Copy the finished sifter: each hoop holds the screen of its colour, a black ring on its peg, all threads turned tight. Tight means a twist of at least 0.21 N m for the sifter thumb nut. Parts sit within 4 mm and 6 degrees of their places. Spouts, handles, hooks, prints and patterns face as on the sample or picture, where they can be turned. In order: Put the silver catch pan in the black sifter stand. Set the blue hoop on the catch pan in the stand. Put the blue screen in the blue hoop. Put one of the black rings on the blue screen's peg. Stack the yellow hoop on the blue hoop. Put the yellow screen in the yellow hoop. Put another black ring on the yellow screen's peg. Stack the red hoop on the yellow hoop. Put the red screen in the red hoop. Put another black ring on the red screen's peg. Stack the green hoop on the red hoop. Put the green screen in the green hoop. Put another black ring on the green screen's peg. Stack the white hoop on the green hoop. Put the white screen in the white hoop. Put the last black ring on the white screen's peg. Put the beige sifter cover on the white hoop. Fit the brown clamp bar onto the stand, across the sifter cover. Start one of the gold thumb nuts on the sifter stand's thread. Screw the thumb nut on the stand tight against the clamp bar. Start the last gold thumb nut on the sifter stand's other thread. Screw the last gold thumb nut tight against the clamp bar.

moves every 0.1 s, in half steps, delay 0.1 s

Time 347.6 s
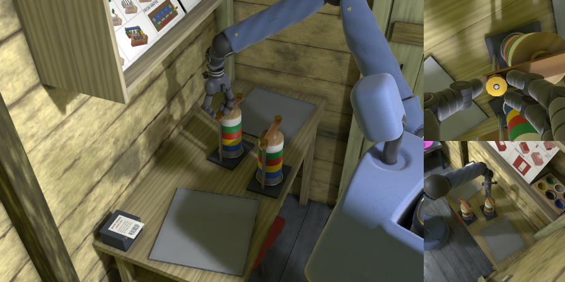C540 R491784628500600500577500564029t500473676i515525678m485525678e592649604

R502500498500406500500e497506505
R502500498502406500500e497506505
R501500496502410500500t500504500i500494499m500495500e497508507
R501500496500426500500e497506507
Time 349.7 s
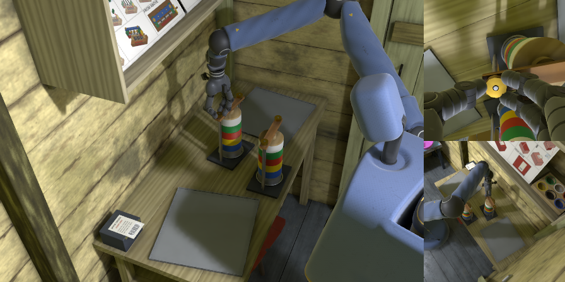C540 R491785629500600500577500564017t500479676i515518678m485518678e598671626

R499498496502500500500t500511496i500492497m500492497
R501498496502502500500t500517493i500487495m500487495
R501496496500508500500t500519492i500486495m500486495
R500496498500516500500
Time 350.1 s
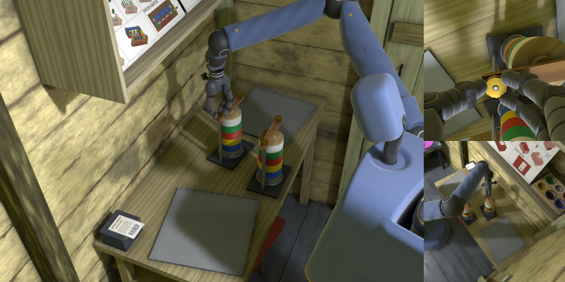C540 R491785629500600500577500564016t500479676i515518678m485518678e598670626

R500496498500526500500m500486495
R500496498500534500500
R500496498500536500500
R500496498500536500500
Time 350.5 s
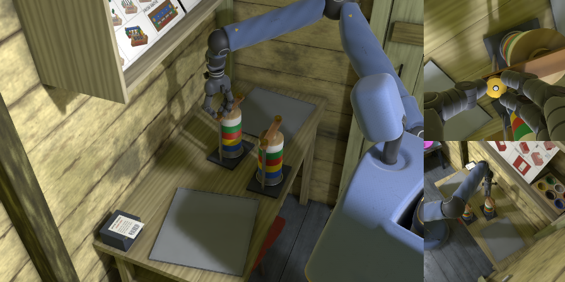C540 R491785629500600500588500548015t500479676i515517678m485518678e598672627

R500496498500536500500
R502496498500536500500
R502496498500536500500
R500496498500536500500
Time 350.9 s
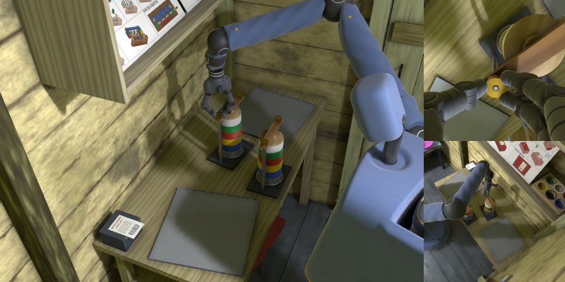C540 R491785629500600500598500522015t500479676i515517678m485518678e598675629

R500496498500536500500e497508505
R502496498500536500500
R501496496502536500500e497498496
R500496498502536500500e496486489
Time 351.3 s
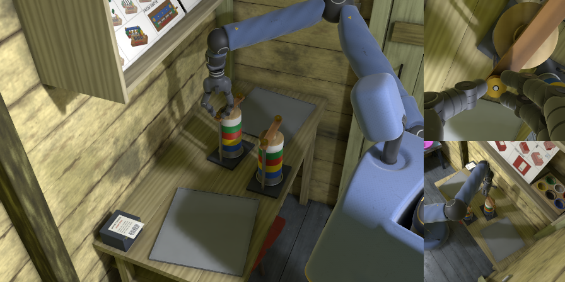C540 R491785629500600499600500494015t500479676i515517678m485518678e599677630

R500496498500534500500
R500496498500534500500
R502496498500536500500e499510506
R502496498500536502500
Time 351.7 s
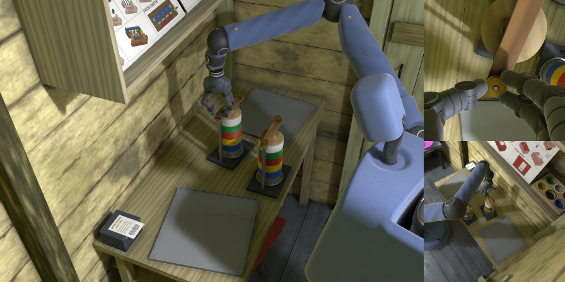C540 R491785629501600500594499467015t500479676i515517678m485518678e598676629

R502496498500536500500
R502496498500536500500
R500496498500536500500e497498496
R502496498500536500500e495484487
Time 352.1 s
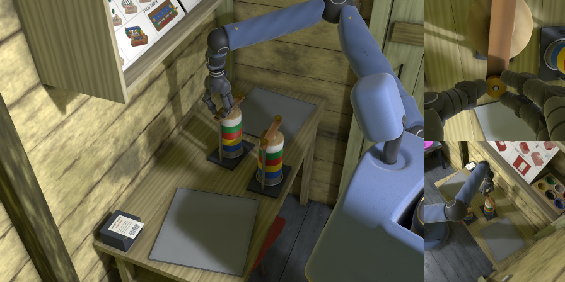C540 R491785629500600500581500442015t500479676i515517678m485518678e599677631

R501496496500536500500
R500496498500536500500
R502496498500536500500
R502496498500536500500e497508505
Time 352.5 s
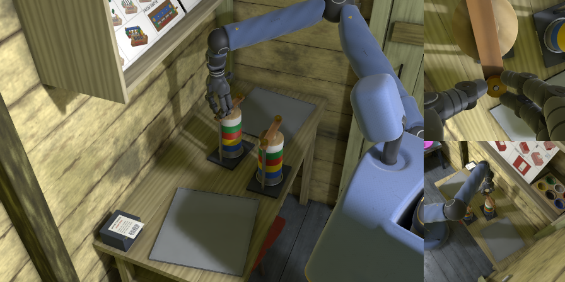C540 R491785629500600499562499422015t500480676i515517678m485518678e599676630

R502496498500536500500
R501496496502536500500e495498497
R502496498502536500500e494486489
R502496498500534500500
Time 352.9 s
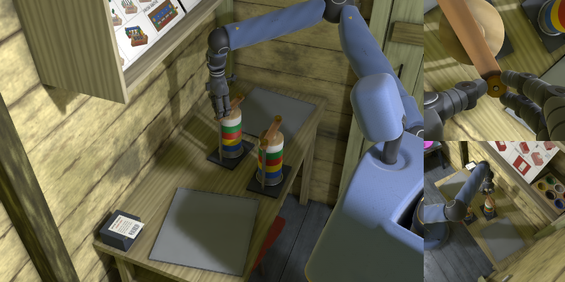C540 R492785629500600500539500408015t500480676i515517678m485518678e599676630

R501496496500526500500
R502496498500518500500
R500498498500496500500
hold
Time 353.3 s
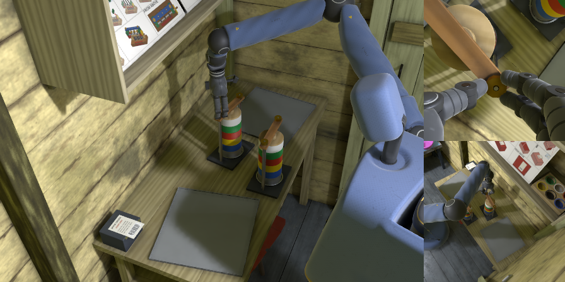C540 R492785629500600500520500402015t500480676i515517678m485518678e599676630

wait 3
Rt500513495i500490497m500489496
R502498498500500500500t500504499i500497499m500497499
Rt500499500i500501500m500501500
R502494498t500498500i500502500m500502500
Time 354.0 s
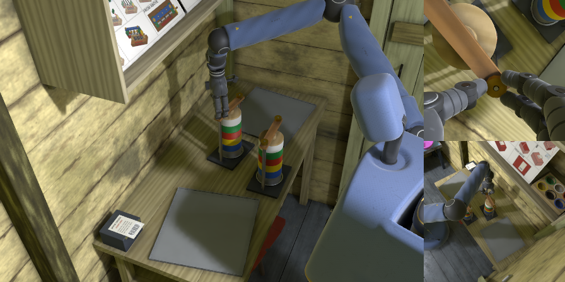C540 R492785629500600499525499403017t500479676i515518678m485519678e599676630

R502482498t500497500i500503500m500503500
R499466496t500496500i500505500m500505500
R499452496502502500500t500495500i500507500m500506500
R499448496m500504500e501476484
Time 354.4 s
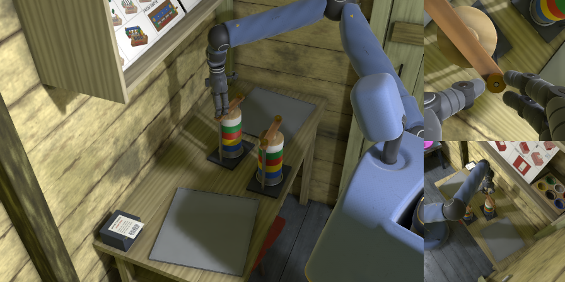C540 R492780630500600499524499403025t500475676i515522678m485524678e600674629

R499458496e500474482
R499472496i500501500e499478484
R499486496e498490492
Re498498498
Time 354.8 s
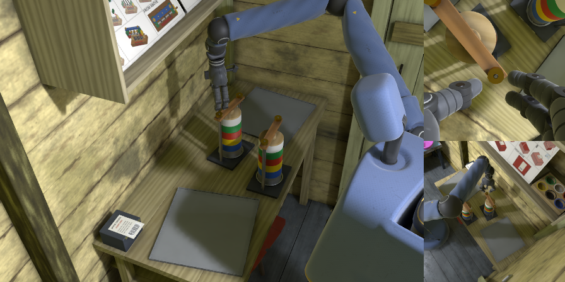C540 R492773629500600500524500403032t500472676i515526678m485526678e600668625

hold
hold
R508490488t500496500i500504500m500504500
R516482480t500487500i500512500m500512500
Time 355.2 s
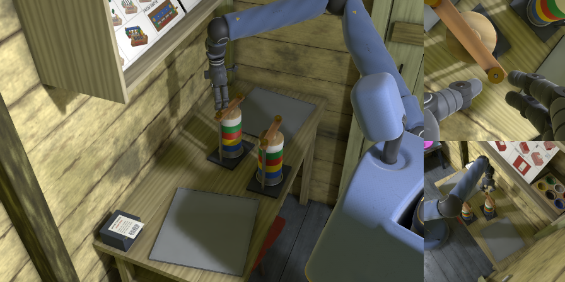C540 R492772629500600500524500403032t500472676i515526678m485527678e600667624

R527472470t500481500i500519500m500519500
R535466460500500502500t500485500e534482497
R538464457e537462482
R537464460e534458477
